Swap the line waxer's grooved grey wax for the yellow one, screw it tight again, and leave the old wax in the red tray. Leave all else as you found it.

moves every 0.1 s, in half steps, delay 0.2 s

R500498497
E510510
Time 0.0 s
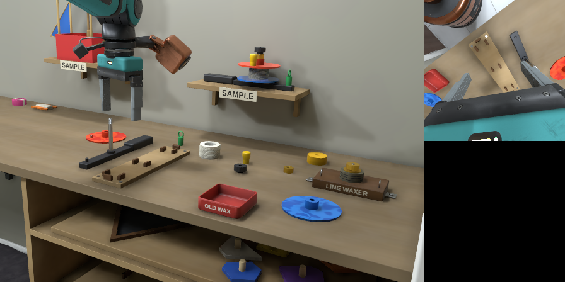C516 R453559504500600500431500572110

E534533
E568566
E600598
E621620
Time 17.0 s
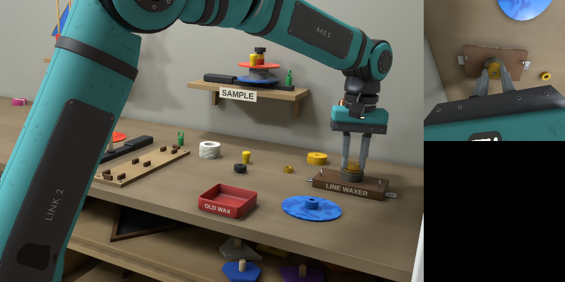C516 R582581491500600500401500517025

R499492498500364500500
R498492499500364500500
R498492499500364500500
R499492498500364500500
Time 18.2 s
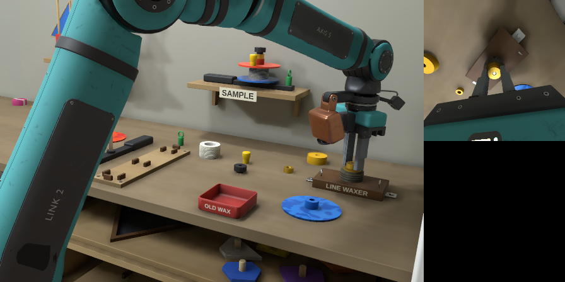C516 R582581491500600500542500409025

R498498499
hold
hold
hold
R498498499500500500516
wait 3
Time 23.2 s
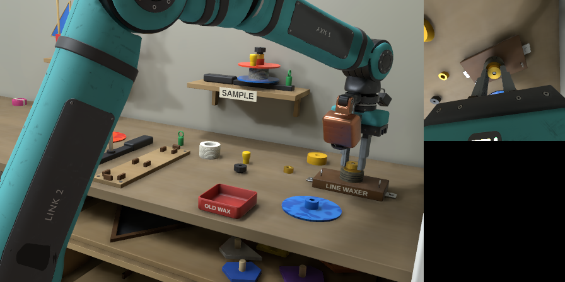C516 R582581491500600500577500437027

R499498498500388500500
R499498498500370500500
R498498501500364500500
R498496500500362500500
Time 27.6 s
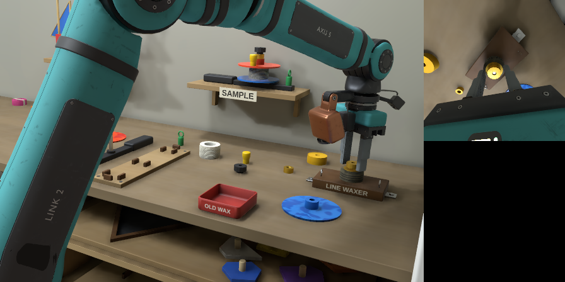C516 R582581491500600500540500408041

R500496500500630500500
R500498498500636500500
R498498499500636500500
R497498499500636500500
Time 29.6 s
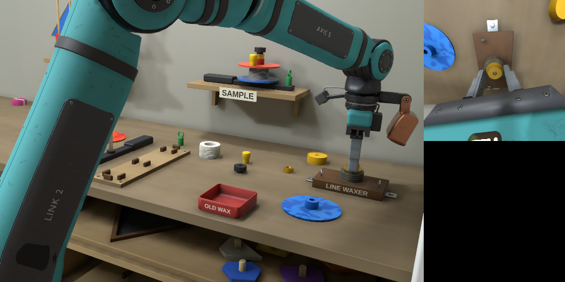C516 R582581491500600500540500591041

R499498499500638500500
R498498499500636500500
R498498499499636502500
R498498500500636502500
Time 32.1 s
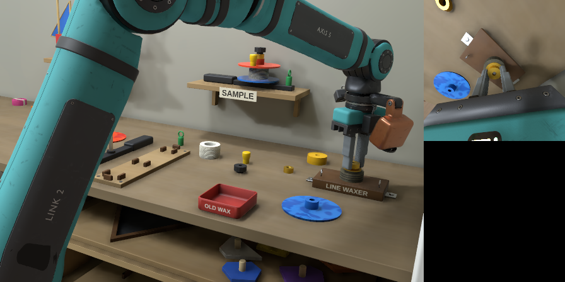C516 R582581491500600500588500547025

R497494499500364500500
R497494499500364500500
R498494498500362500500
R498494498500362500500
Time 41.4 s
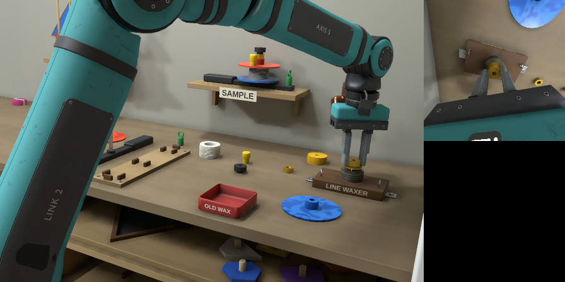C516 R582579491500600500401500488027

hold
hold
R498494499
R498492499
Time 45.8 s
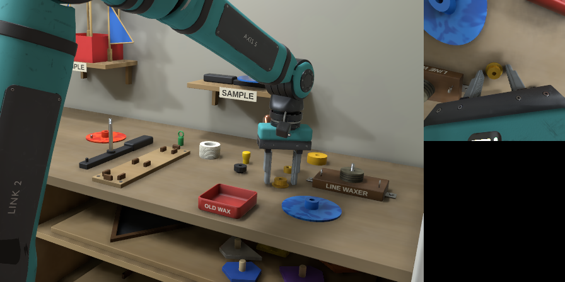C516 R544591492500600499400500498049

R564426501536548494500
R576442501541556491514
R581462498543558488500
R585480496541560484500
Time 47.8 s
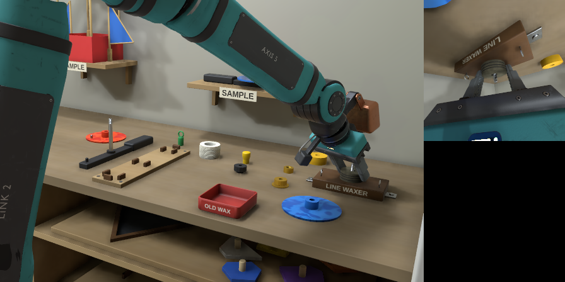C516 R584585492551577539439500579049

R498498499500500500492
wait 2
R498480499
R498462499
R498446499
R498442499
R497442498
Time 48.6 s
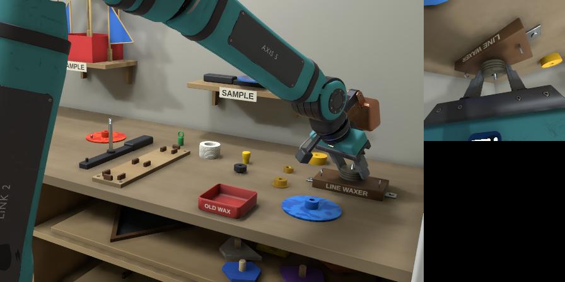C516 R584583492550577539439500579049

R491442495501498498500
R462458481501494498500
R429480465500488500500
R400498452500484500500
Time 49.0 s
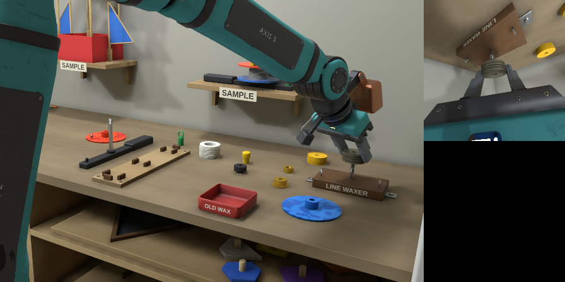C516 R584574492551577539439500579049

R390506448500480500500
R386512445500480500500
R386512444500480500500
R385512443500480503500
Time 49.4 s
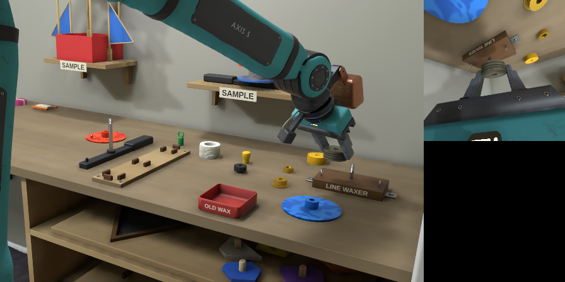C516 R569572485548576543432500573049

R384512442500480503500
R384512443500480503500
R384512443500480500500
R386512443500480500500
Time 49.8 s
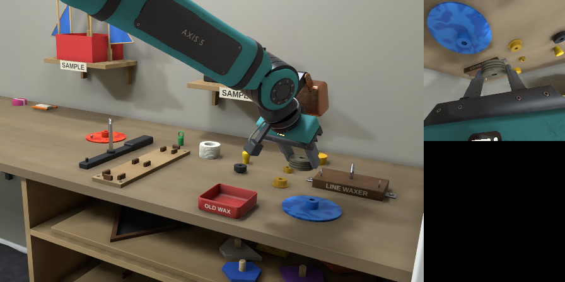C516 R552574476543576548425500566049

R385512443500480500500
R388512444498482501500
R395512447498482501500
R414510457498486501500
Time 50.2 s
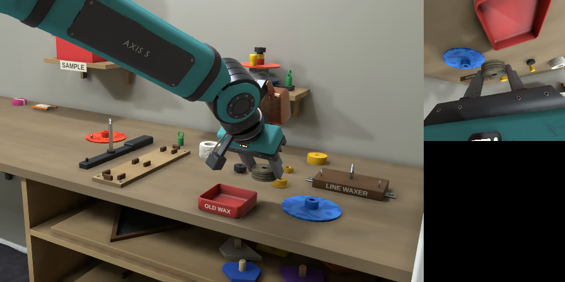C516 R529577465536576554417500555049

R435506468501488502500
R463502482
hold
R495498496
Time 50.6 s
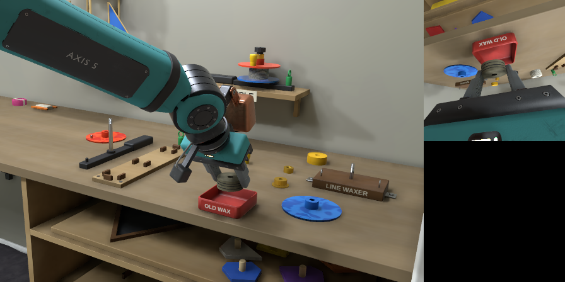C516 R513579457531577557412500547049

hold
hold
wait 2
R508502520499502498500
R518510540
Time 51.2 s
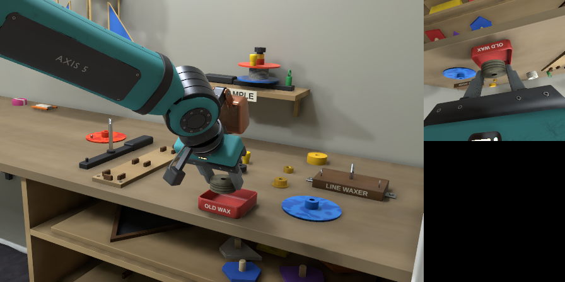C516 R511579456529577557411500546049

R519524542500502500500
R515534528500502500500
R506540511
R499540503
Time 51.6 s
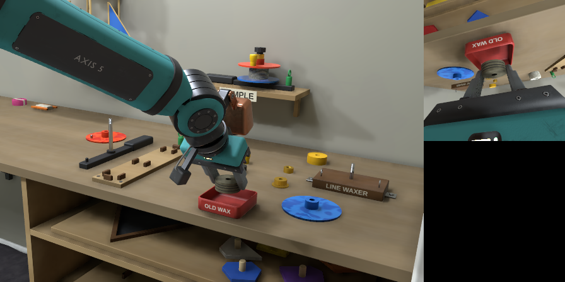C516 R514582462530577556412500547049

R497534499
R499526498
R499514498
hold
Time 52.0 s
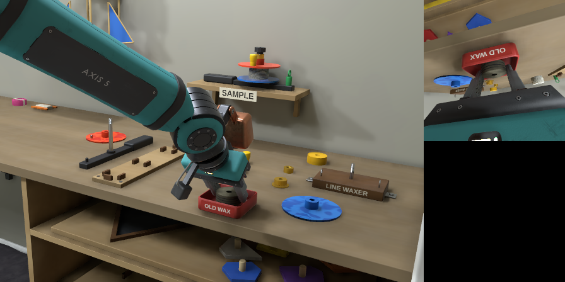C516 R514589463531577556412500547049

hold
hold
R500500500500500500510
R500500500500500500506
hold
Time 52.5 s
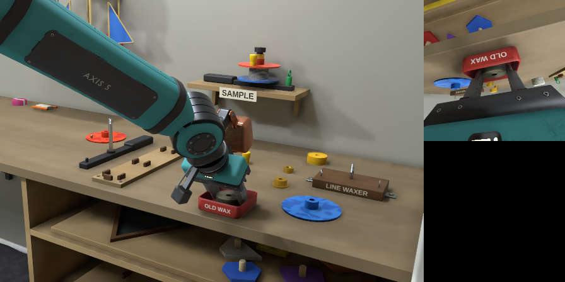C516 R514590463531577556412500547049

hold
hold
hold
R497470499
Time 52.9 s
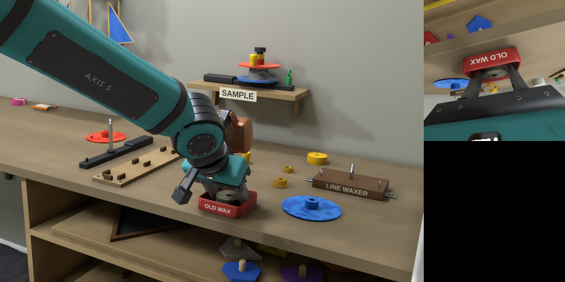C516 R515590463531577556412500547055

R500446500
R507428510
R520436525
R543456554500498500500
R565480579500498500518
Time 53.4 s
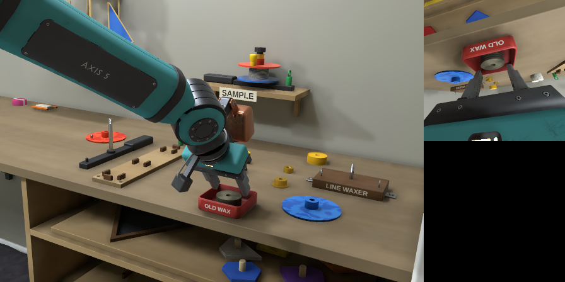C516 R515585463531577556412500547055

R579498596502496499500
R583504601
R582502601502496499500
R583500601
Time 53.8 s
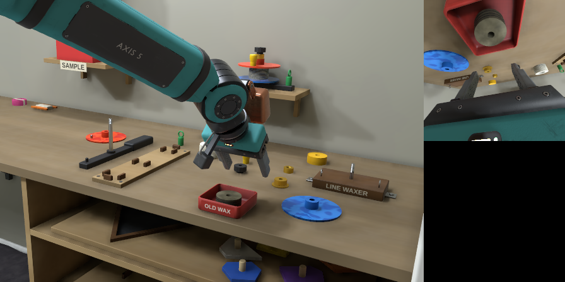C516 R525578475530577556411500546073

R583502601502496499500
R584502601
R584502601504496498500
R583502602
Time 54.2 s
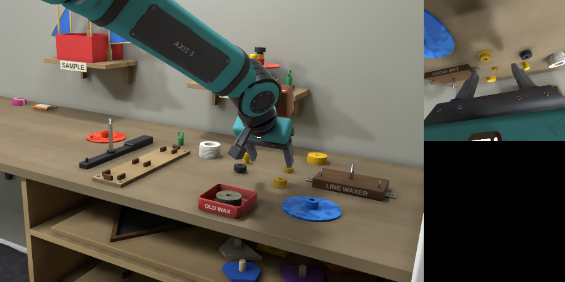C516 R540579493529577557410500545073

R582502600
R581502601502498499500
R579502597502496499500
R577502592
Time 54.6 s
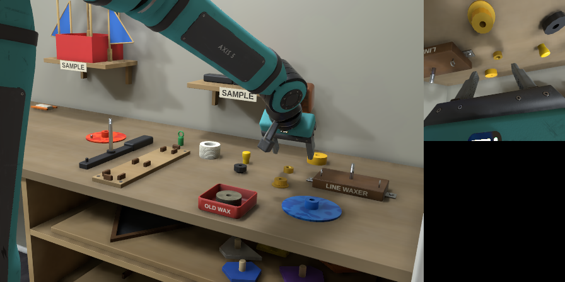C516 R555580512528576558410500543073

R564500576
R546498558
R526496532
hold
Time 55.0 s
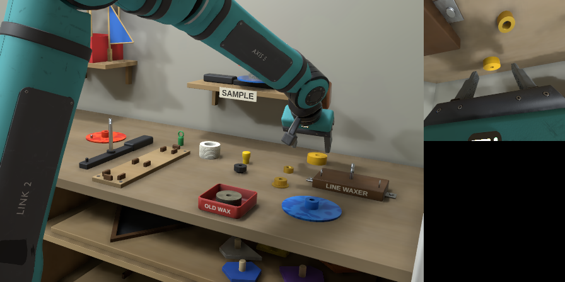C516 R568581528527576559409500541073

R503498501502500499500
hold
R499498498
hold
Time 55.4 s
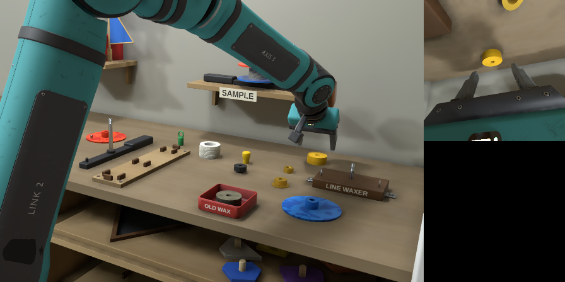C516 R572581532527576559409500541073

hold
R504514509
R511530519
R514540522
R510534517
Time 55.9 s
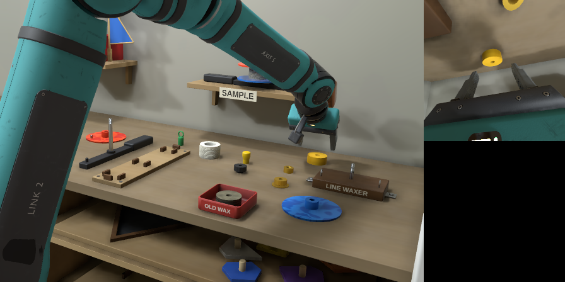C516 R572581532527575560409500541073

R507528510
R502524505
R502518504
hold
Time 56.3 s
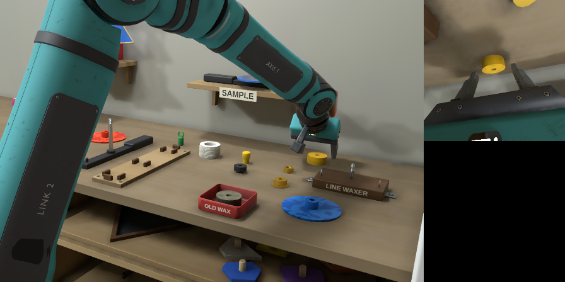C516 R574588536527576560409500541073

hold
hold
R499496498500498500470
hold
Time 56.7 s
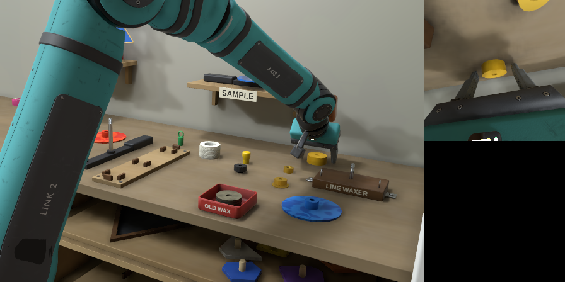C516 R574591537527575560409500541073

hold
hold
hold
R497498499502502499492
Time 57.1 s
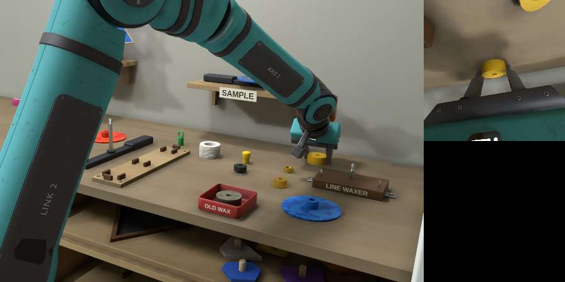C516 R574590537527575560409500540048

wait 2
R499498498500500500500
hold
R499482494
R498452486
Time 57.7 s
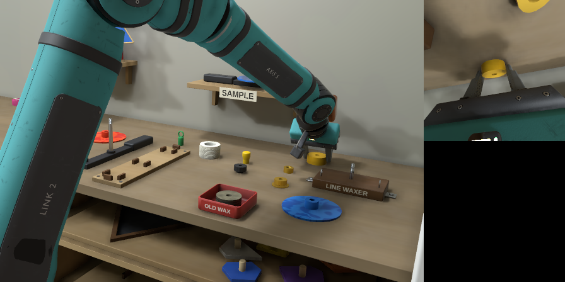C516 R574590537527575560409500541048

R499422470500504500500
R505402447500510500500
R514406424500522500500
R522420401500532500500
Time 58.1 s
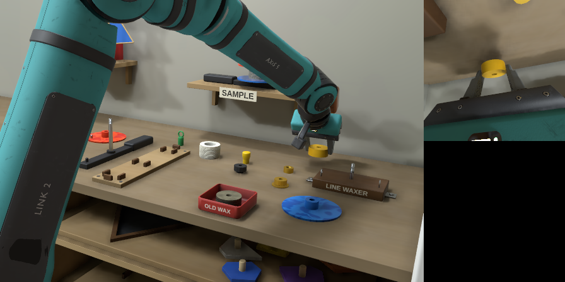C516 R574582534528575560409500542048

R525446383499540498500
R531472371499544498500
R530492369499544498500
R529502374500542500500
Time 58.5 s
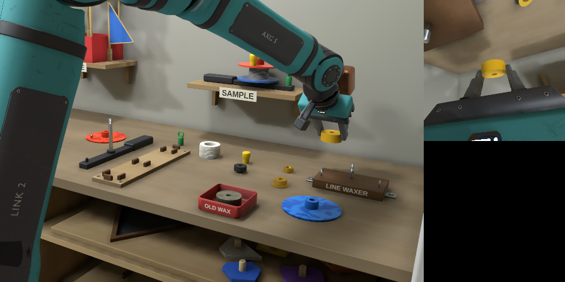C516 R578570516539575554419500559048

R523510394500536500500
R515520425499526499500
R508526458499516499500
hold
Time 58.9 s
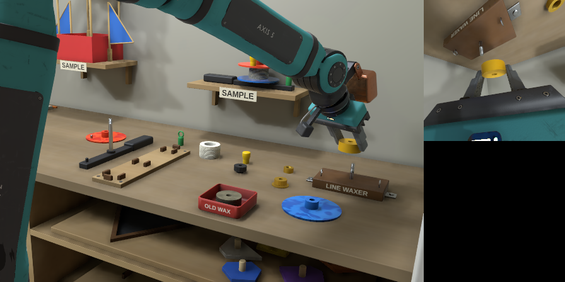C516 R583570496550575543435499576048

R499506494
hold
hold
R500500500
R500504500
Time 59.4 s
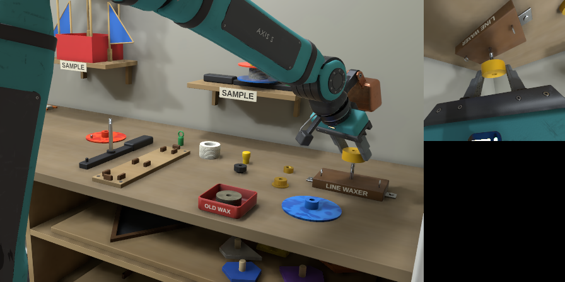C516 R584574492552575540439500579048

R500508500
R500510500
R498510499
R498510499
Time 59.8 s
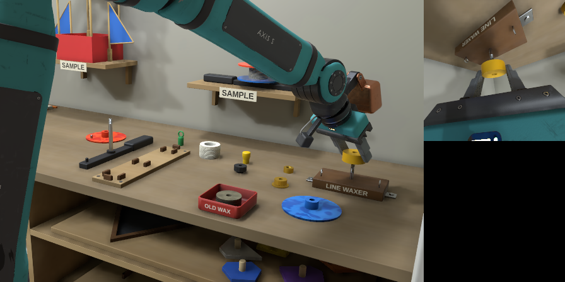C516 R584575492553575540439500579048

R498512499
R498512499499500502500
R498512499
R498512499
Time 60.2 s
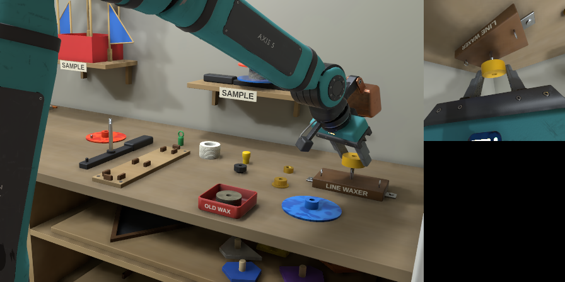C516 R584577492553575540439500579048

R498512499
R498512499
R498512499
R498512499
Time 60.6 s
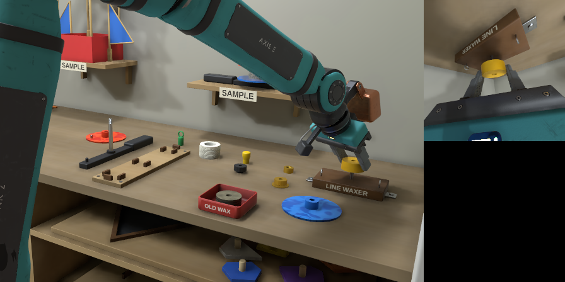C516 R584580492552576540439500579048

R498510499
R498510499
R498494499
hold
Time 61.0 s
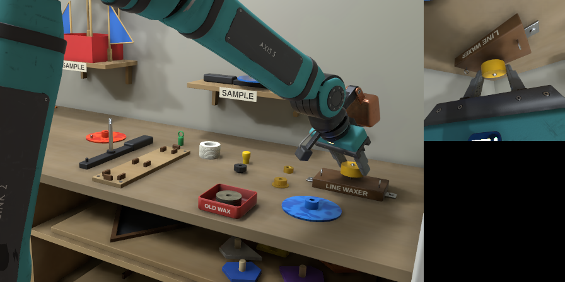C516 R584582492552576540439500579048

hold
hold
hold
hold
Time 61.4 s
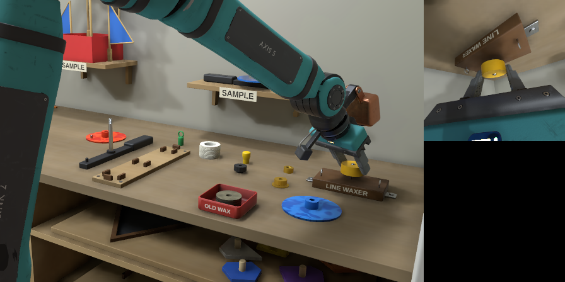C516 R584581492552576540439500579048

hold
R497496500501500498500
R497498500
R497502500
R498506499
R498508499
R498510499
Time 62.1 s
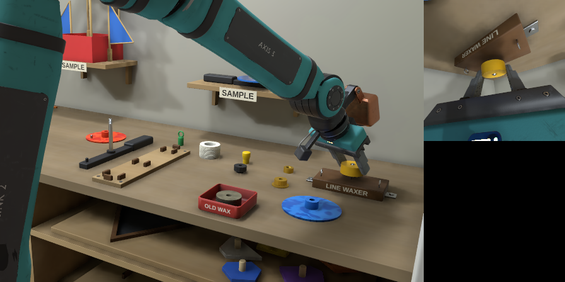C516 R584582492552575540439500579048

R498510499
R498512499
R498510499
R498506499
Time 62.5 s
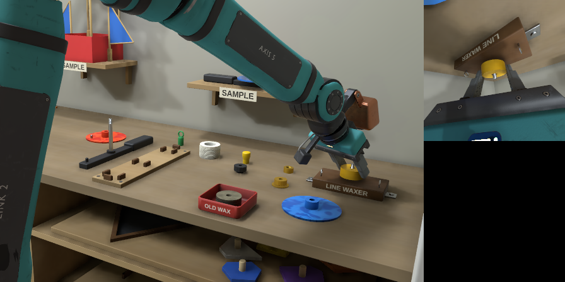C516 R584583492552575540439500579048

hold
hold
R498498499
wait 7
R498498499500500500515
hold
hold
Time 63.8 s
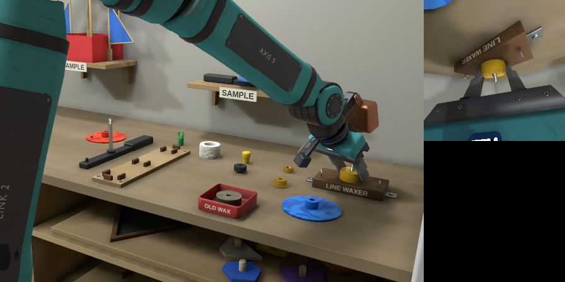C516 R584585492552575540439500579048

hold
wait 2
R498470499
R494444501499496502500
R476432502492486507500
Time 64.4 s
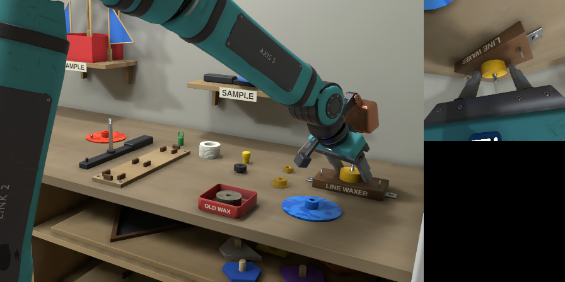C516 R584585492552575540439500579063

R454440504485472516500
R427460505475454524500
R410474505466442529490
R398488501461436529500
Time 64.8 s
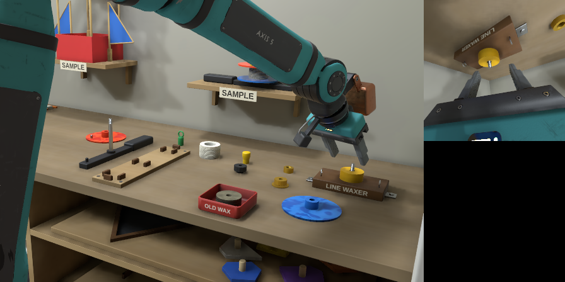C516 R579575493544580541431501572063

R396496501456434528500
R396506498453434523500
R399514496451434518500
R405526494451436513500
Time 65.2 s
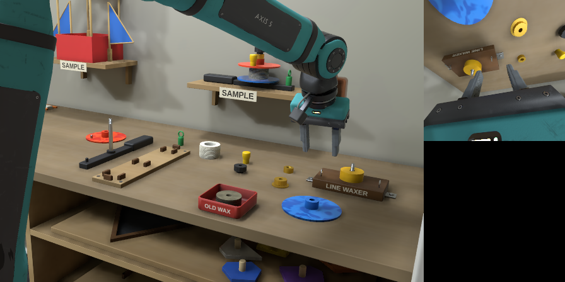C516 R562573493516594531409502541053

R417538494453442509500
R440544496467458506500
R464544497480476504500
R484530496
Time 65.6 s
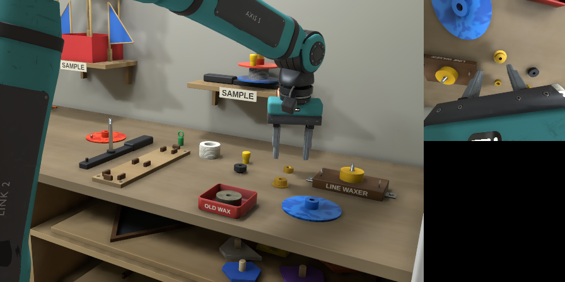C516 R547578492502600506400501505053

hold
hold
hold
R498498500
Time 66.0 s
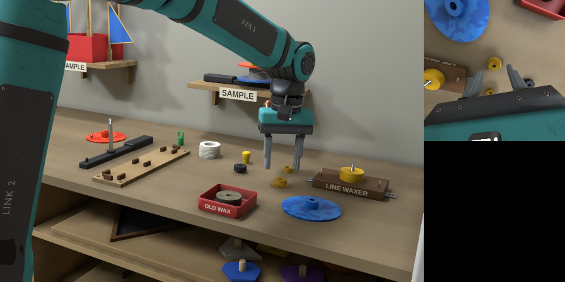C516 R544583492500600500400500498053

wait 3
R500514498
R500528498
R500536498
R498530498
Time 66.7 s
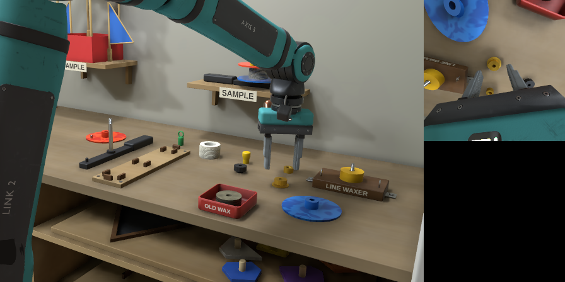C516 R543584492500600500400500498053

R498526498
R498520498
R500514498
hold
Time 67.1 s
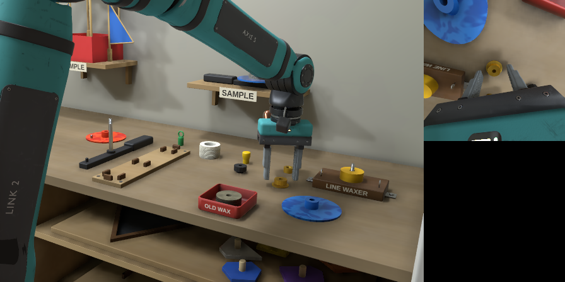C516 R543589492500600500400500498053

hold
hold
R498496500500500500460
R498496500500500500460
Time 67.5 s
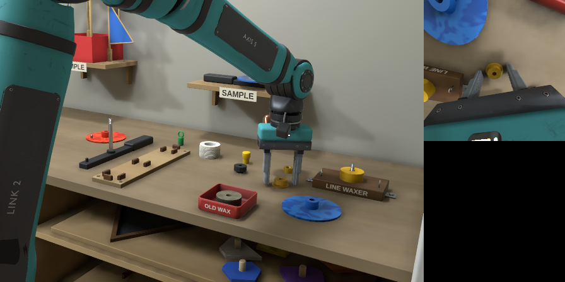C516 R544592492500600500400500498053

R498498500500500500460
R498498498
hold
hold
